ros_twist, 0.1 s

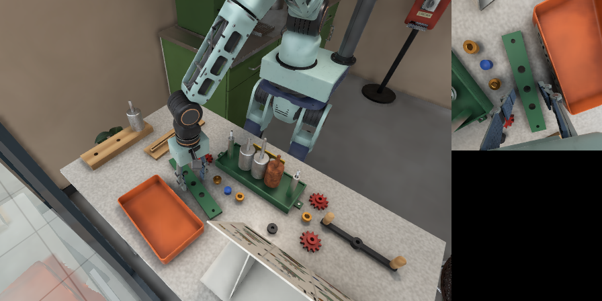R 553 -54 38, 1 0 -100, 95 -31 1, 59. Base. Camera 857 280 671, -55 -38 -75, -60 80 2

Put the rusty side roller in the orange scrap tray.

twist: {linear: {x: -0.028, y: 0.046, z: 0.199}, angular: {x: 0.01, y: -0.01, z: 0.08}}
gripper: {position: 0.032}
cmd_vel: {linear: {x: 0.000, y: 0.000}, angular: {z: 0.00}}
